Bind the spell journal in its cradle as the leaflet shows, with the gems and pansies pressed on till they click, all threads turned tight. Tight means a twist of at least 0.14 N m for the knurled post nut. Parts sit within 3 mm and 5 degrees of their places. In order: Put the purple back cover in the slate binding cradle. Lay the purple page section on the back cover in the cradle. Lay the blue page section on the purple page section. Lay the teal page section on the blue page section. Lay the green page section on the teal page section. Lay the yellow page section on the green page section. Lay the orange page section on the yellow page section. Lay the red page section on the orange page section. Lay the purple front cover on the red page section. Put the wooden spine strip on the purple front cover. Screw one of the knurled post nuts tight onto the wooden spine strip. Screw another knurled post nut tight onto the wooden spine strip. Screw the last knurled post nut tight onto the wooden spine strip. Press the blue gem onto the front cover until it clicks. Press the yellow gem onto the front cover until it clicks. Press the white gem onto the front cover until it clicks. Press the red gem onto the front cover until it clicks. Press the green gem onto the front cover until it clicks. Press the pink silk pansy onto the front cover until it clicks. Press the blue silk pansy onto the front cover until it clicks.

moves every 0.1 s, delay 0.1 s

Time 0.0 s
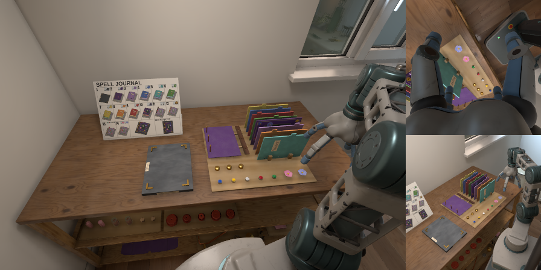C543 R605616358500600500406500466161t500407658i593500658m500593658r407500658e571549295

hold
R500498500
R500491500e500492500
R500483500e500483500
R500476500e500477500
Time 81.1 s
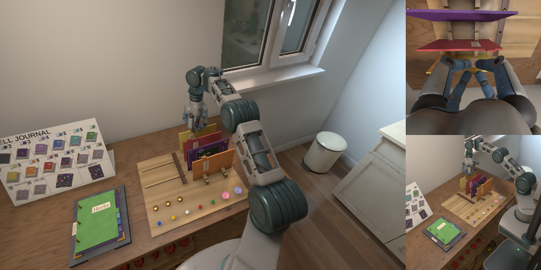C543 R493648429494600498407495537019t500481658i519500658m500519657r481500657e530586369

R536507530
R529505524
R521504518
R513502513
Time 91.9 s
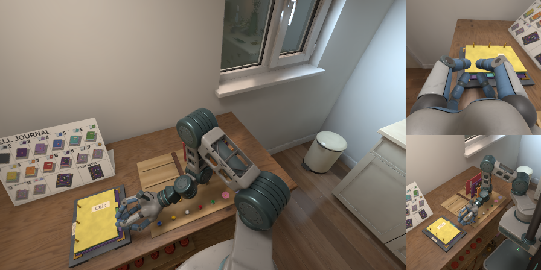C543 R429669325412538470500562579025t500480658i520500657m500523658r475500658e497589358

R524470512511490487500t500505498i493500497m500494497r509500497e548439462
R522478517513486489500t500501500i499500500m500498500r505500500e543459470
R522485522514483490500t500499501i501500501r504500501
R521488523515481491500t500502499i496500498m500496498r504500498
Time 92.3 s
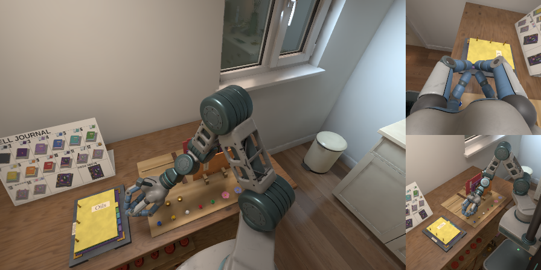C543 R440658331427558465494546589018t500482657i517500657m500519657r480500657e518561343

R521489523515480492500t500499501i502500501m500500501r501500501
R522490523515479492500
R522490524515479492500t500498501
R521490523515479492500t500499500r499500500
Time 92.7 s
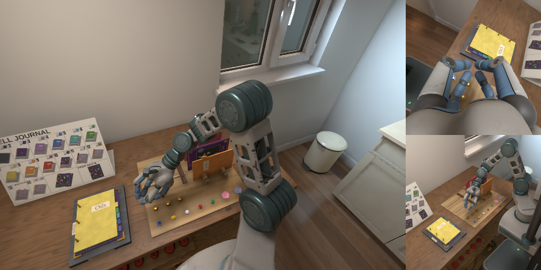C543 R450654340444573461472528592019t500481658i518500657m500519658r481500658e524557340

R521490522515479492500
R521490522516479492500
R521490522516479492500
R520490521515479492500
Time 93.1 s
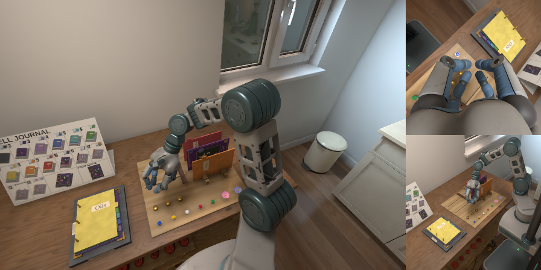C543 R459650350464586465448513585019t500481658i519500658m500519658r481500657e526555337

R520491521515479492500
R521491521515480492500
R521490521516480492500
R521490521516479492500
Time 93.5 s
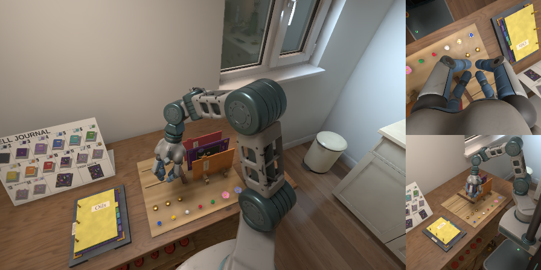C543 R468646359482595476427503568019t500481658i519500658m500519658r481500657e528553333

R521490521515479492500
R523491521515480492500
R527494522513483493500
R533497524511487494500
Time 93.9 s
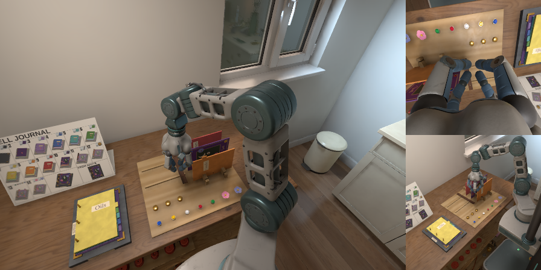C543 R477643367494599491412499548019t500481658i519500658m500519658r481500657e530552329

R539502526508491496500
R545505528505494497500
R549508529
R552510530
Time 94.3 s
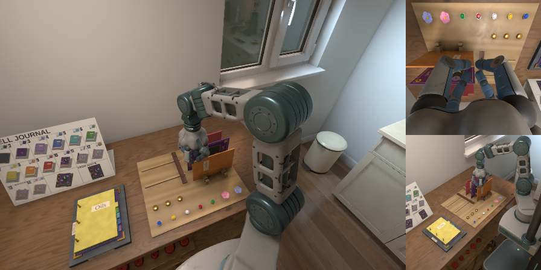C543 R494644378499600500407500537019t500481658i519500658m500519658r481500657e536551327

R553511529
R553510529
R549509527
R544509525
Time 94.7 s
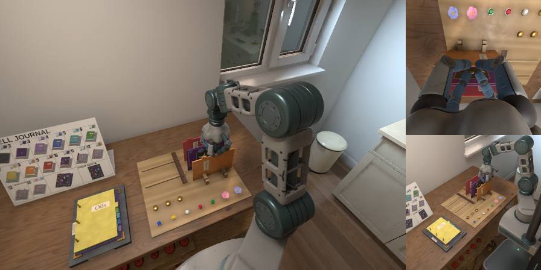C543 R516649390500600500407500537019t500481658i519500658m500519658r481500657e542553330

R536507520
R529505516
R519504511
R512503506
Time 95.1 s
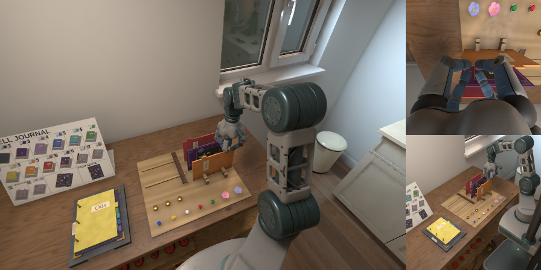C543 R531652398500600500407500537019t500481658i519500658m500519658r481500657e547555336

R505501503
hold
hold
hold
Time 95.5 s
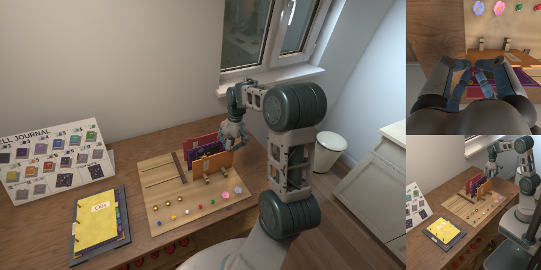C543 R532652399500600500407500537019t500481658i519500658m500519658r481500657e548555336

hold
R500509500
R500517500
R500518500
R500513499501500500500
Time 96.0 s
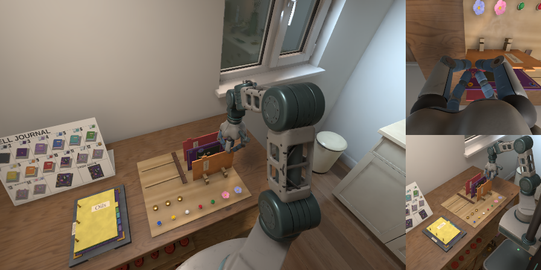C543 R532657399500600500407500537019t500481658i519500658m500519658r481500657e547556338

R500506499
R500502500
hold
Rt500505500i495500500m500494500r505500500
hold
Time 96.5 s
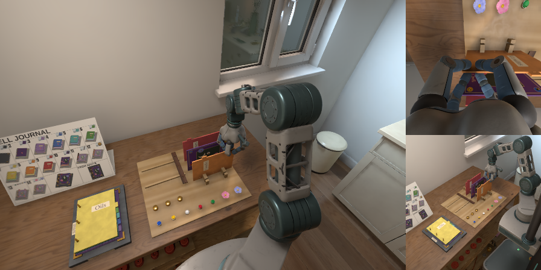C543 R532659399500600501407500537019t500481658i519500658m500519658r481500657e547557338

Rt500505500i494500500m500494500
Rt500503500i494500500m500499500r505500500
Rt500505498i493500497m500492496r506500497
Rt500514492i480500487m500478487r520500488
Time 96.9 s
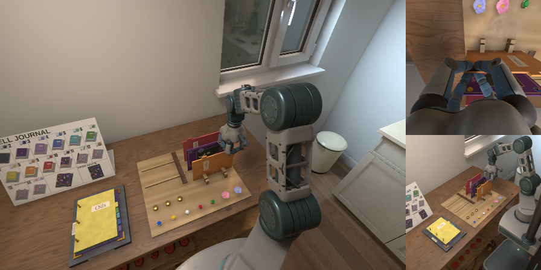C543 R532659399500600501407500537011t500486658i514500659m500515659r485500658e547557338

Rt500522486i468500476m500466476r532500477
Rt500523484i465500473m500463472r534500474
Rm500465473
Ri467500474
Rt500521486
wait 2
R494488497e502499494
R487477494
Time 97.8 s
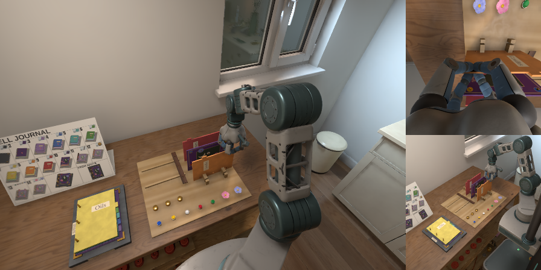C543 R532659399500600501407500537005t500488656i511500656m500512657r488500656e548557337

R477475490
R467481487
R456489482
R448493478
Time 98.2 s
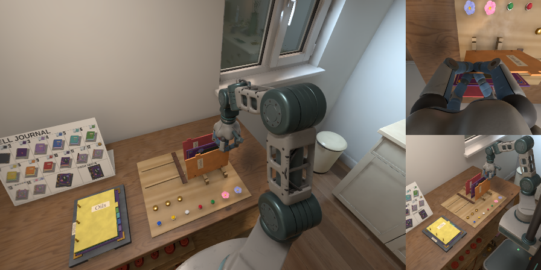C543 R523651395500600501407500537005t500488656i512500656m500512657r488500656e546554333

R444496476
R443496476
R444496476
R445496476499501501500
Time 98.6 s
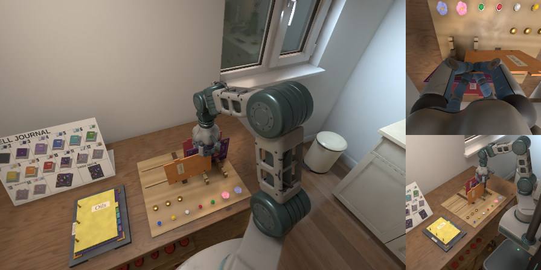C543 R501648386501600501407500537005t500489656i511500656m500512657r488500656e537553331

R449498477497503502500
R454499477494506503500
R464501478491511504500
R471503478488515506500
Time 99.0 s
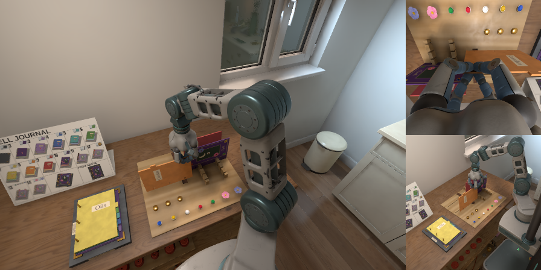C543 R480647376499600497409500541005t500489656i512500656m500512657r488500656e527553331

R477504478485518507500
R479504478484519508500
R480505478484520508500
R480505477483520508500
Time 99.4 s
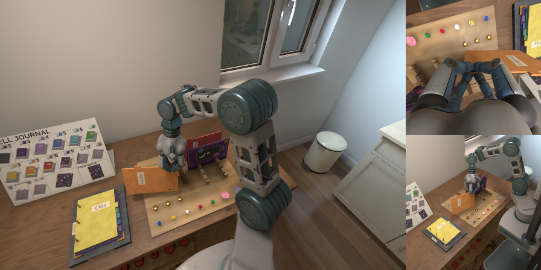C543 R467649364487597479423504564005t500489656i511500656m500512657r488500656e523555337

R480505477483520508500e500507514
R480505477483520508500
R481505478484520508500
R480506477484520508500
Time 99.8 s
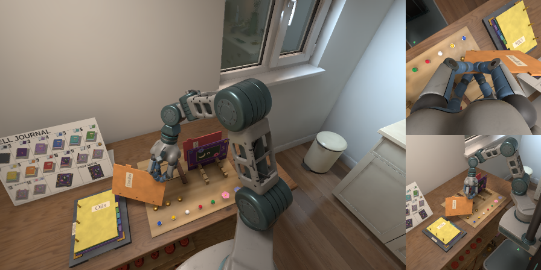C543 R459651356472589465441512580005t500489656i511500656m500512657r488500656e522557340

R480506477484520508500
R481505477483521508500
R481505477484521508500
R480506477484520508500
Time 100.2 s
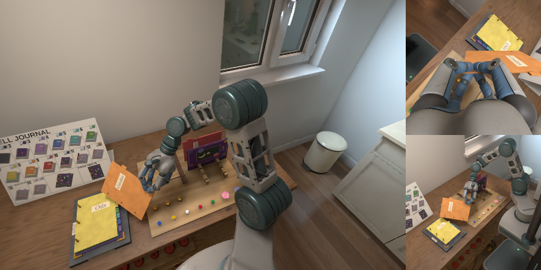C543 R449653344450575457467530590005t500488656i511500656m500512657r488500656e520558343

R480505476484520509500
R480506477484520508500
R480506477485520508500
R479507477485519509500
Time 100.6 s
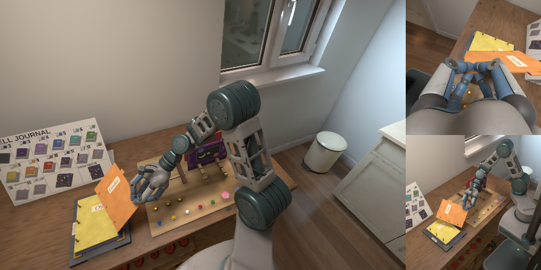C543 R440655334431559458488547587005t500488656i511500656m500512657r488500656e516561346

R477512478486516511500
R475516481487512512500
R474521486490507514500
R475523489492504515500e467565523
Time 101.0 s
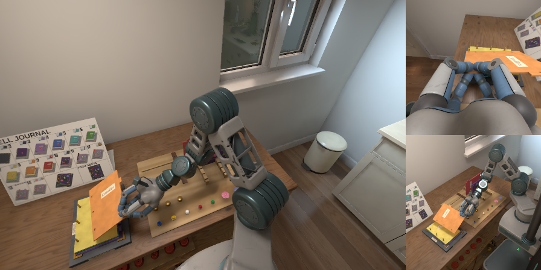C543 R429660325416541463496563578005t500488656i511500656m500512657r488500656e501576354

R479522492494502513500
R484517494496501511500
R489512496497501508500
R494508499498501505500
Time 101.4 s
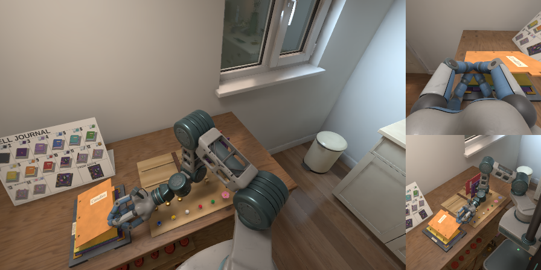C543 R421667322411525462488567573005t500488656i511500656m500512657r488500656e494593358

R498503500
Re503504497
R500500501501501501500
hold
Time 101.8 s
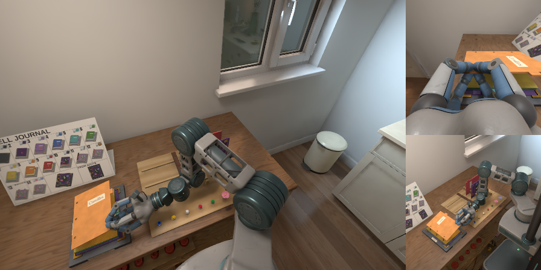C543 R420669321410520462485568571005t500488656i511500656m500512657r488500656e492599359

R500500500
hold
R498501499t500520487i466501474r532501476
R494503499
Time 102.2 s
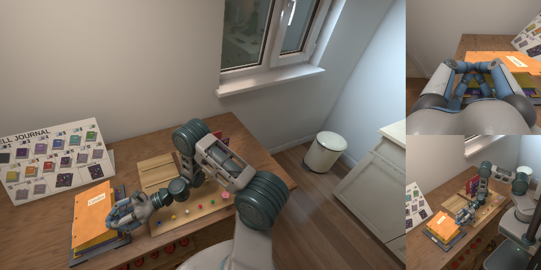C543 R420669321409520463486568572005t500488656i511500656m500512657r488500656e492599358

R493505499
R496506499e503505495
R499506500e506506494
R500506500e505507496
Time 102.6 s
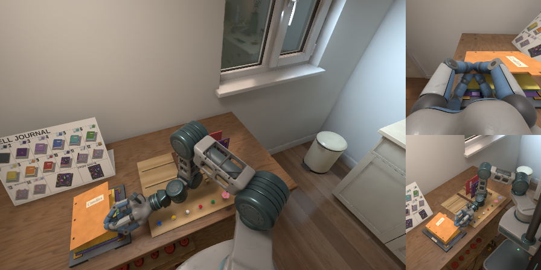C543 R417671321409520463485568572005t500488656i511500656m500512657r488500656e491601357

R499508500500500498500e502502497
R499508499502500495500e501493494
R500509499502500495500
R501512500502500497500
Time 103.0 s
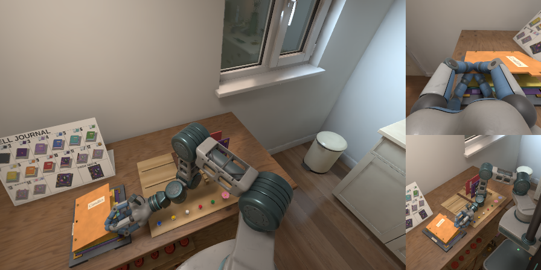C543 R417675321411525463489567573005t500488656i511500656m500512657r488500656e492601355

R502510501
R502505501
R501501500500500499500i466501473m499465473r532501476
Ri466501473m499465473r532501476
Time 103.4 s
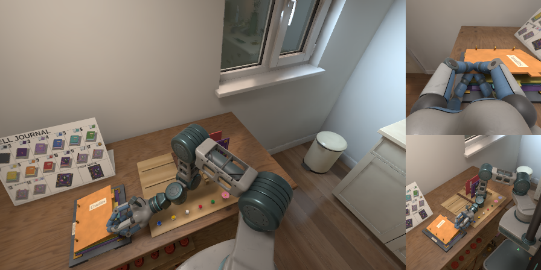C543 R418678321411526463489567573005t500488656i511500656m500512657r488500656e491603355

Ri466501473m499465473r532501475
Rt500515491i473501481m499472481r525501483
Rt500505497i490500495m500490495r509500495
Rt500499500i501500500m500501500r499500500
Rt500497500i503500500m500503500r497500500
R500500500t500495500i505500500m500505500r496500500
Rt500490500i511500500m500510499r490500500
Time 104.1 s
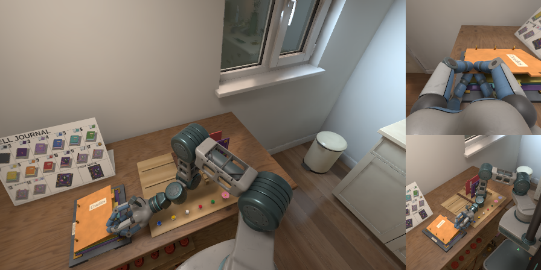C543 R418678321411527463490567573011t500486656i514500657m500515658r485500657e491602355

Rt500489501i511500500m500510500r489500501
Rt500494501i507500500m500506500r492500501
R502500501t500499501r497500501
R512498505i500500501r501500500
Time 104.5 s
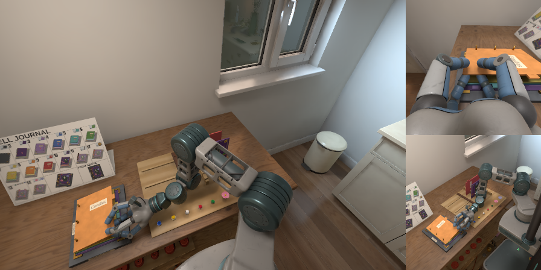C543 R418678321411527463490567573030t500476657i524500657m500525657r475500657e492602355

R523493509501500499500t500504500i496500500m500501500r505500500
R527478510503500494500t500505500i496500500
R525464507505499488500i495500500m500501500r505500500
R523459507507498486500t500505497i491500496m500489496r508500496
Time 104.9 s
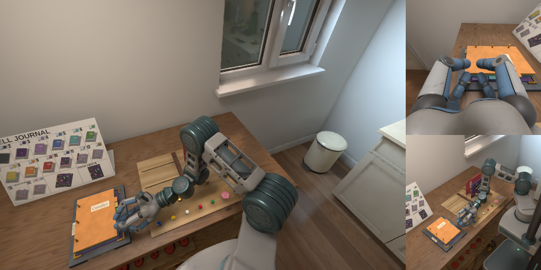C543 R428670324413535464495565576026t500480657i521500657m500526657r479500657e501587355

R523463511509495486500t500501500i498500500m500495500r502500500
R521471519512491487500t500499501
R519479526513486489500t500499500i500500501m500501500r500500501
R517485532514483491500t500509496i487500494m500488494r513500494
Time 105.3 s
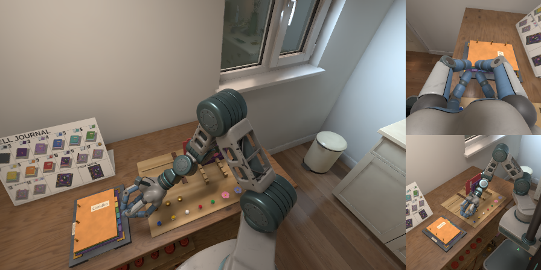C543 R437658331425555462496553585020t500481657i518500657m500520657r482500657e515564346

R517489535515481492500t500500501i501500501m500499501r499500501
R516489536516479493500t500498502m500501502
R516490536516479493500r493500503
R516490536516479493500
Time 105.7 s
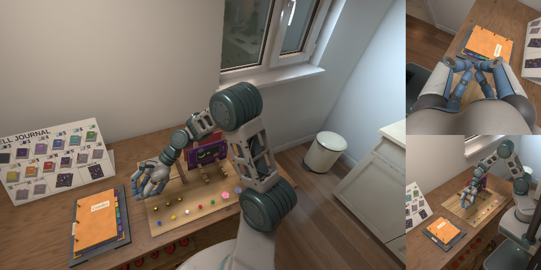C543 R443654344440568457478537590016t500482657i517500657m500518657r483500657e520561346

R516490535516480493500t500499500
R516490534516480493500i501500500
R516491534516480492500
R516491534516479492500
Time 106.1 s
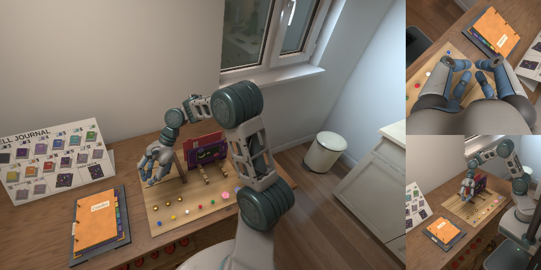C543 R451651358459582460455520587019t500481658i519500658m500519657r481500657e520561347

R515490534515479493500
R515490534515480493500
R516491534516480493500
R516491534517480493500e500503497
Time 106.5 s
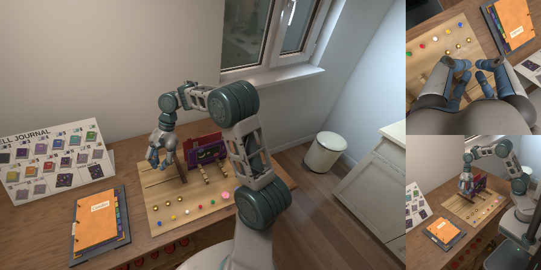C543 R458647372478593470433508574019t500481658i519500658m500519657r481500657e519561348

R517491534517480493500
R517491533516480493500
R518492533515481493500
R522494533513484494500
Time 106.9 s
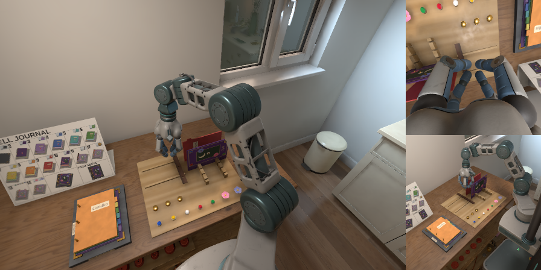C543 R467644388494599489413501550019t500481658i519500658m500519657r481500657e520563346

R529497534511487495500
R537502534508492496500
R542506535505495498500
R546508536
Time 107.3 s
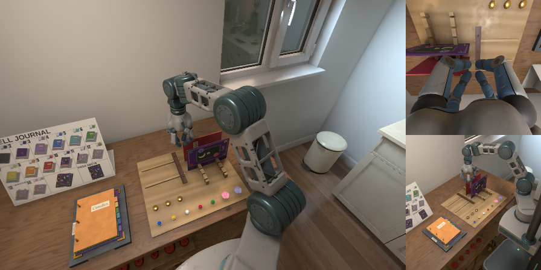C543 R479644400500600499408500539019t500481658i519500658m500519657r481500657e522564345

R549509536
R549510535e519512517
R549511535e519514518
R546510533e517513517
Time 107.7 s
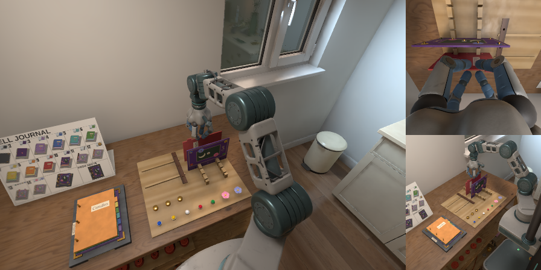C543 R499648415500600500407500537019t500481658i519500658m500519657r481500657e530567351

R541508529e515512516
R534507523
R527505519
R518504513
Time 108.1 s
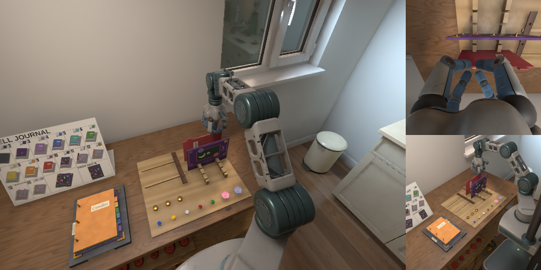C543 R515651426500600500407500537019t500481658i519500658m500519657r481500657e536572358

R510502508
R504501503
R501500501
hold
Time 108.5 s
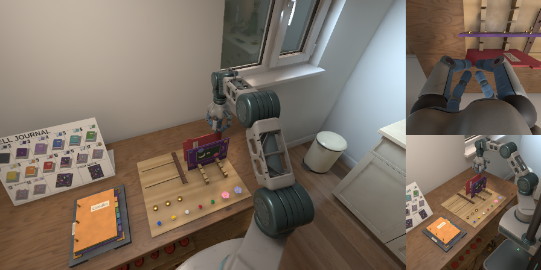C543 R519652429500600500407500537019t500481658i519500658m500519657r481500657e538574361

hold
R500509500
R500518500
R501519500
R501513501501500500500
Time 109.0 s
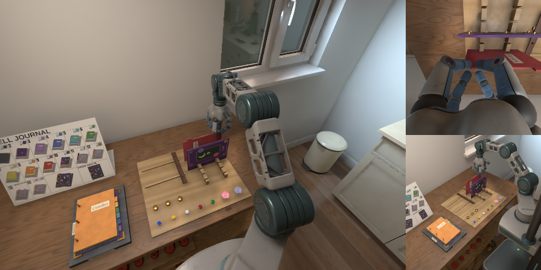C543 R519656429500600500407500537019t500481658i519500658m500519657r481500657e538575361

R500507500
hold
R500500500
Rt500505500i495500500m500495500r505500500
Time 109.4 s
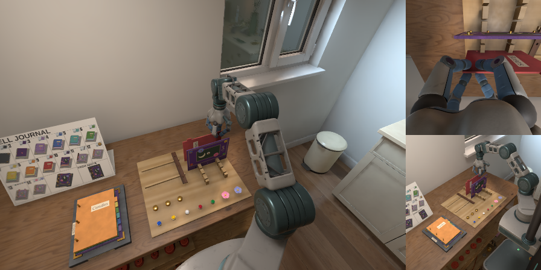C543 R519659429500600501407500537019t500481658i519500658m500519657r481500657e538576362

hold
Rt500505500i495500500m500495500r505500500
Rt500503500i495500500m500495500r505500500
Rt500505498i493500497m500493497r507500497
Rt500514492i480500488m500480488r520500488
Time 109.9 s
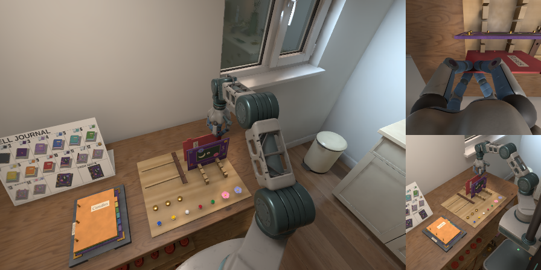C543 R520659429500600501407500537008t500487657i513500657m500513657r487500657e538576361

Rt500522485i468500476m500468476r532500476
Rt500524483i465500473m500465473r535500473
Rt500523485
Rt500522486i467500475m500467475r533500475
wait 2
R494488497
R487477494
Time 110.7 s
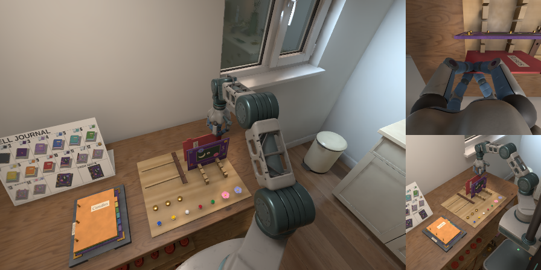C543 R519658429500600501407500537005t500488656i512500656m500512656r488500656e538575361

R476475490
R467481486
R455488482
R448493478e477495491
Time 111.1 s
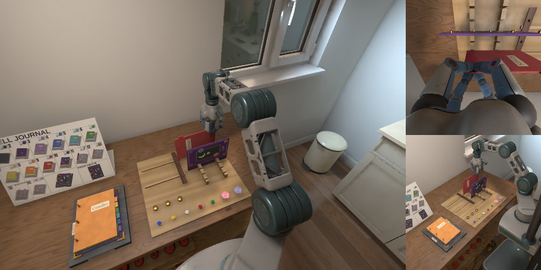C543 R509650425500600501407500537005t500488656i512500656m500512656r488500656e534572358

R443496476e475498491
R444496476e474498492
R443496476e472499493
R445496476499501500500e472500494
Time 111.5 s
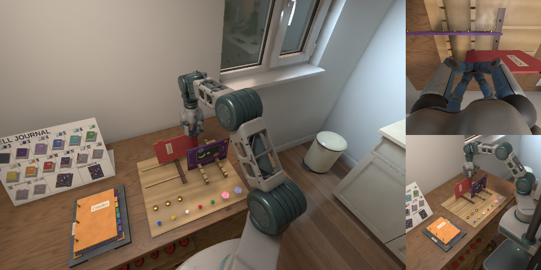C543 R482648414500600501407500537005t500488656i512500656m500512656r488500656e521570353

R450497474497503501500e477502496
R457499472495506503500
R467501469491511505500
R476503466488515506500
